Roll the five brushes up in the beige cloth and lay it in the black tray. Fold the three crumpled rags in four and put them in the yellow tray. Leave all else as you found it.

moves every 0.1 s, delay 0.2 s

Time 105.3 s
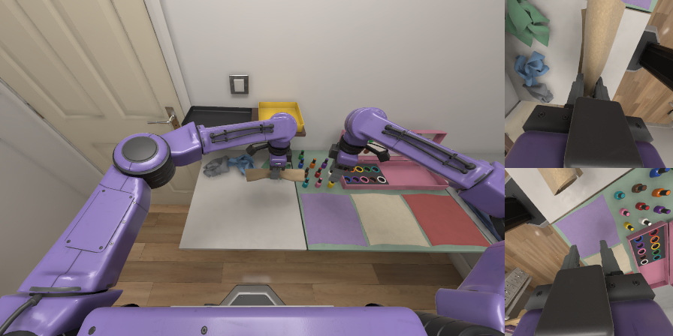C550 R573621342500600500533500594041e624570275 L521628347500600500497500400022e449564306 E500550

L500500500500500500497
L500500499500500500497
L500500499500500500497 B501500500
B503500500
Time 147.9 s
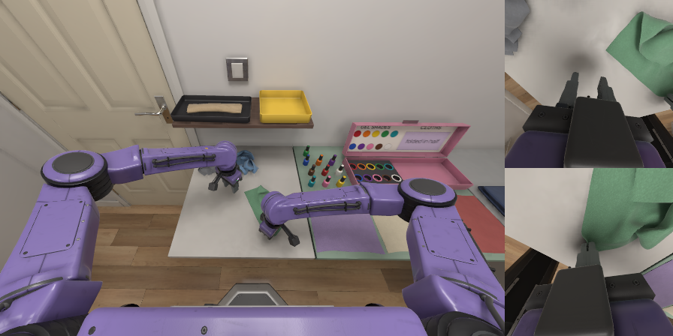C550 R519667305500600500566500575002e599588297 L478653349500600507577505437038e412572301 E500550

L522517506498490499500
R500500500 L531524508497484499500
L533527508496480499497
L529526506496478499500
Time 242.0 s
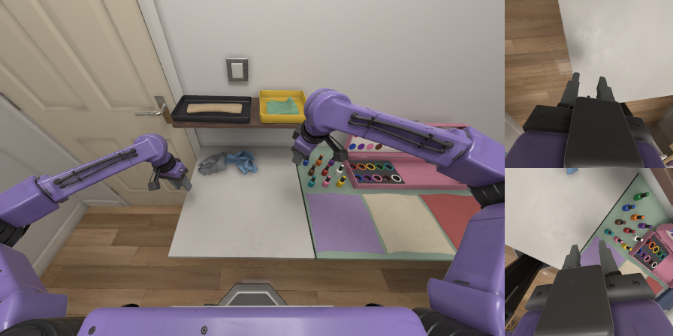C550 R541604345500596527567480571037e611558287 L434641341514599501596486475036e378576273 E500550

hold
hold
hold
R494508503500502501500
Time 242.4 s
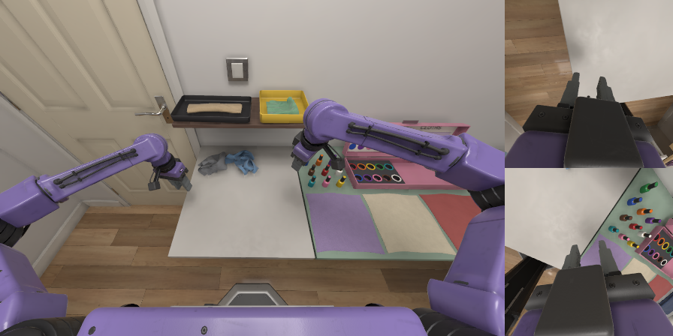C550 R541608344500597526570482569037e613560286 L434641341514599501596486475036e378576273 E500550

R485517507500504501500
R473530513500508502500
R465538517500511503503e472513526
R460545519500513504500
R458546520501514504500
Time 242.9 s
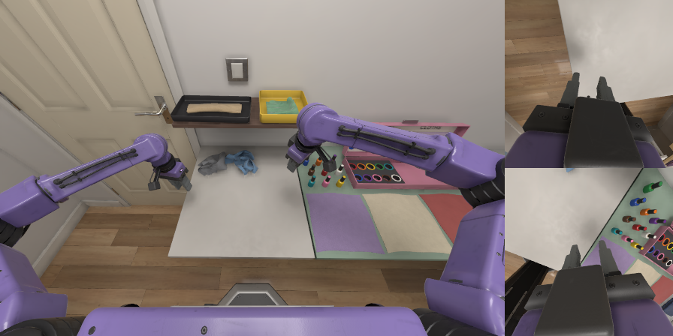C550 R537613346500597526573482566037e609561290 L434641341514599501596487475036e378576273 E500550

R458546521501514504500
R458546522501515505500e457522524
R458545524501516505500e456526521
R459545525501517506500
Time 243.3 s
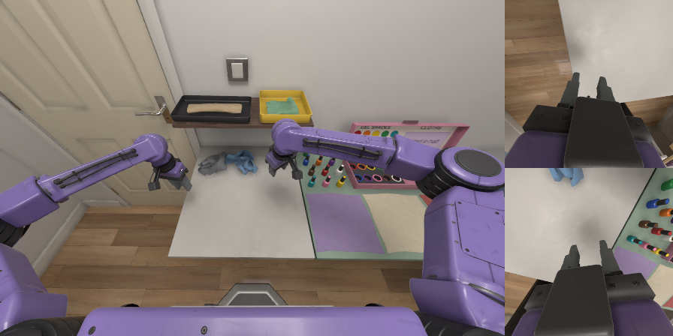C550 R523628352501597525584486553040e596566299 L434641341514599501596487475036e378576273 E500550

R461543526501518506500
R464540525501517505500
R468534523501514504500
R474528520501511504500e463521504
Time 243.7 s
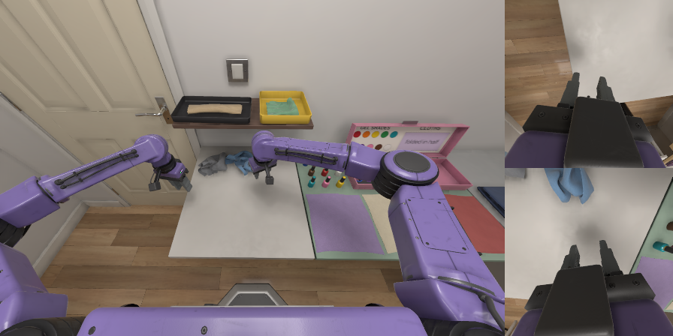C550 R509645361500597525593491535040e580575306 L434642341514599501596487475036e378576273 E500550

R478524519500509503500e465521501
R480522520500509503500
R480521521500509503500
R481520521500509503500
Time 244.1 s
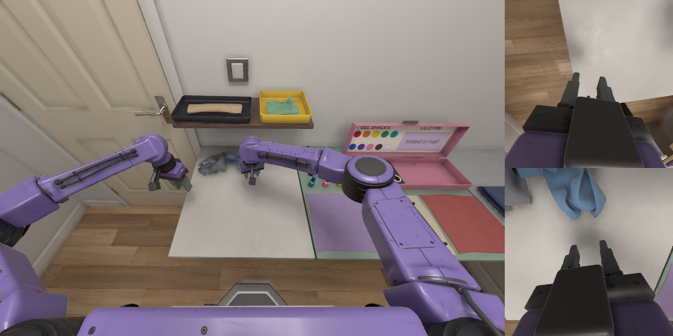C550 R499655368500597525598495521040e566581308 L434641341514599501596487475036e378576273 E500550

R484516519500508503500
R488512515500507502500
R493506510
R497503504
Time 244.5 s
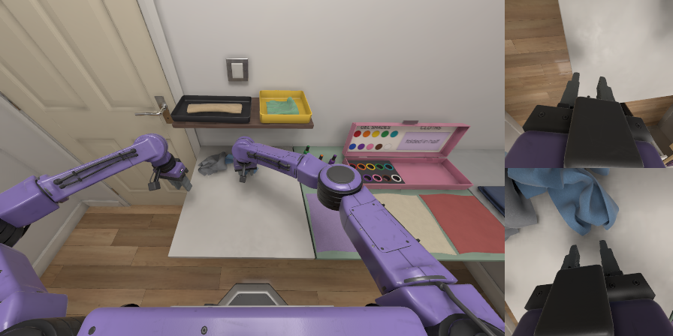C550 R493662375500597523599498511040e552588306 L434641341514599501596487475036e378576273 E500550

R500500502501501500500
hold
hold
R500502502
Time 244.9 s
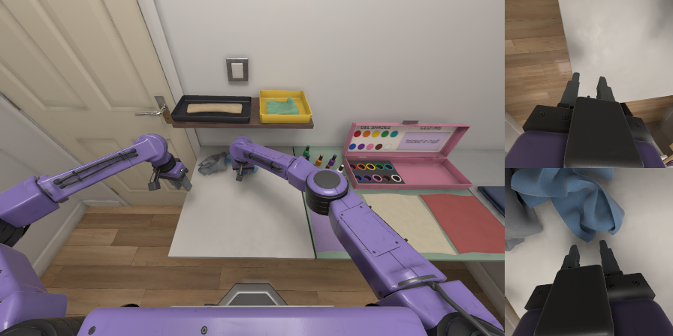C550 R491664377500597524600499507040e546589305 L434641341514599501596487475036e378576273 E500550

R500505504
R500508508
R500511510
R499511509501500501500
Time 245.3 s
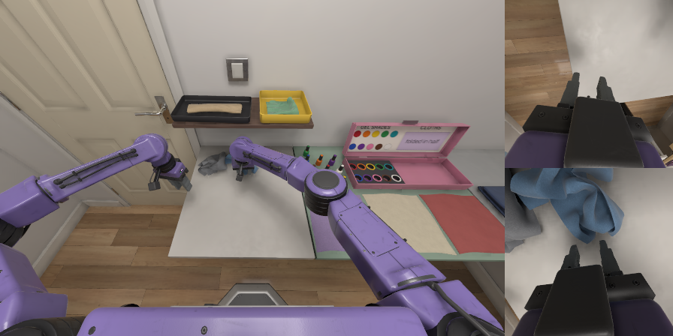C550 R491664378500597524600499506040e545590304 L434641341514599501596487475036e378576273 E500550

R500511506
R500508504
R500506502
hold
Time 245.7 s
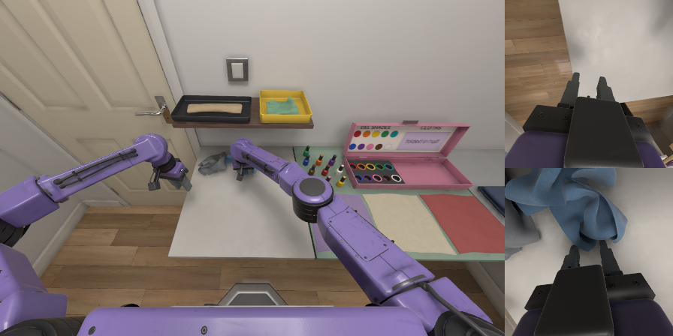C550 R491668381499597524600499506040e537593301 L434641341514599501596486475036e378576273 E500550

R500502500
hold
hold
hold
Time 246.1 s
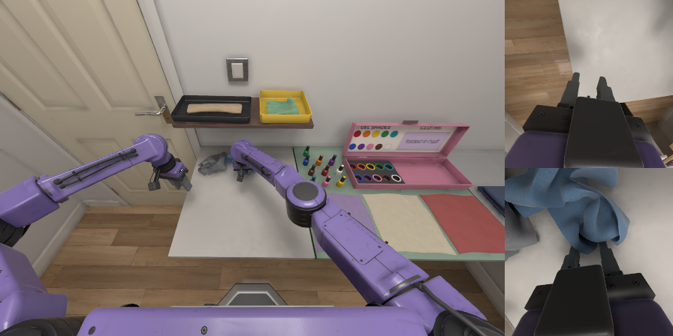C550 R491670382499597525600499506040e534594299 L434641341514599501596486475036e378576273 E500550

R500499500500500500496
hold
R500500500500500500494
hold
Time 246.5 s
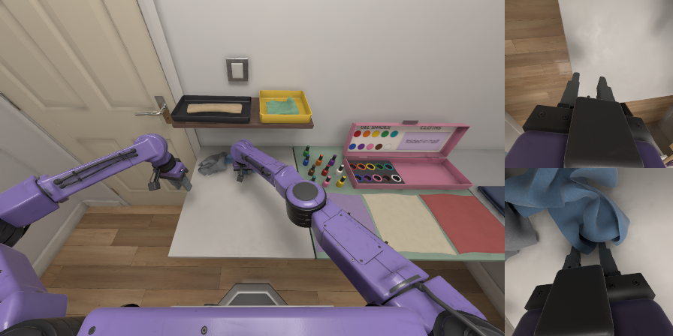C550 R491670382499597525600499506036e534594299 L434641341514599501596486475036e378576273 E500550

hold
hold
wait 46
R500499500500500500494
hold
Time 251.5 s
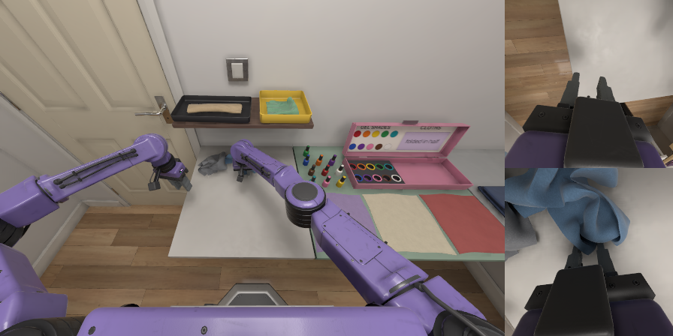C550 R491670382499597525600499506030e533594299 L434641341514599501596486475036e378576273 E500550

R500499500500500500497
R500500500500500500490
R501500500500500500496
hold
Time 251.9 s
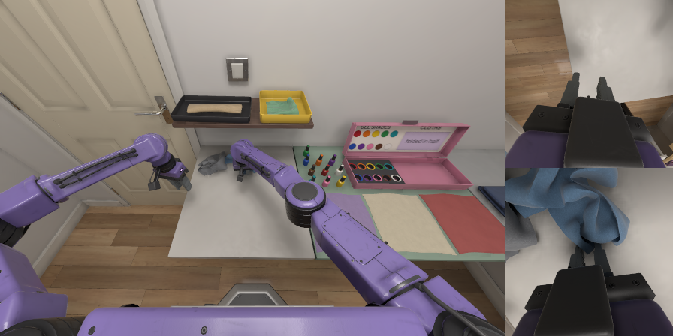C550 R491670382499597525600499506014e533594299 L434641341514599501596486475036e378576273 E500550

hold
R500500500
hold
R500500499500500500494
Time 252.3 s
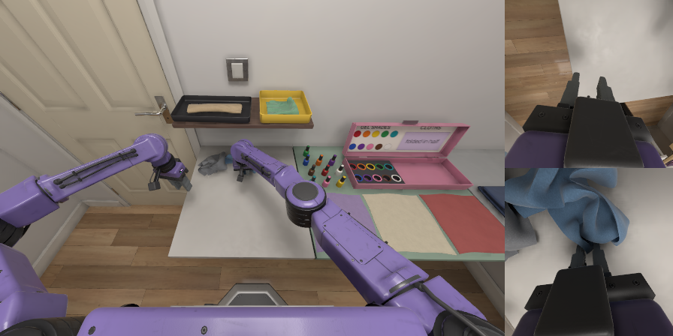C550 R491670382499597525600499506018e533594299 L434641341514599501596486475036e378576273 E500550

hold
hold
R500500500
hold
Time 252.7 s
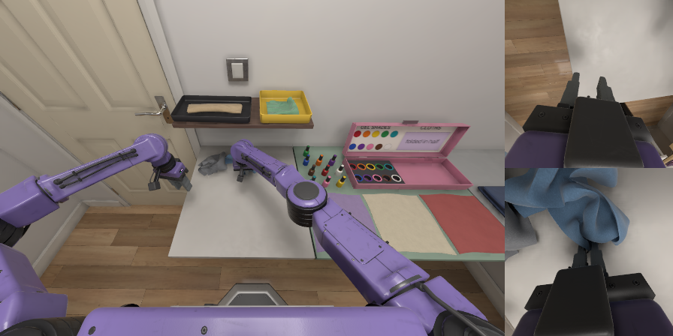C550 R491670382499597525600499506012e534594299 L434641341514599501596486475036e378576273 E500550

R500500500500500500496
hold
hold
hold
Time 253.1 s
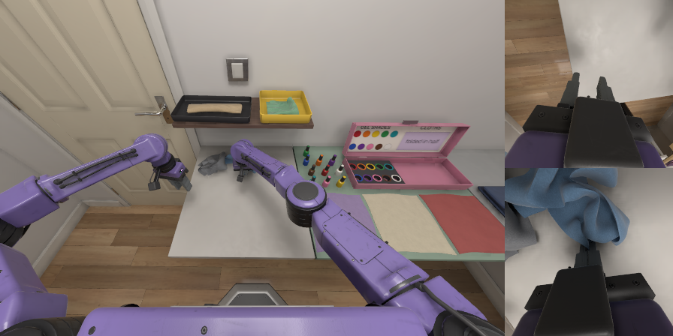C550 R491670382499597525600499506005e534594299 L434641341514599501596486475036e378576273 E500550

R500500500500500500497
hold
hold
hold
hold
